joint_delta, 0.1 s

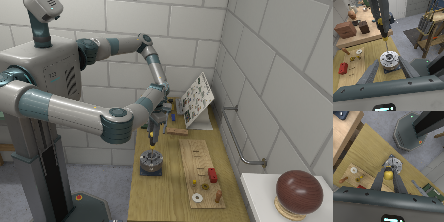R joints 87 -2 -97 93 -93 84 -139, 502 146 255, 0 0 -100, -81 58 0, 31. L joints 75 77 -110 115 -45 28 -84, 467 277 197, 17 -77 -61, -98 -22 0, 75. Torso joints 917. Camera 843 -751 1043, -25 80 -54, 93 35 8

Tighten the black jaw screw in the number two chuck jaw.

R501499495504495496386490
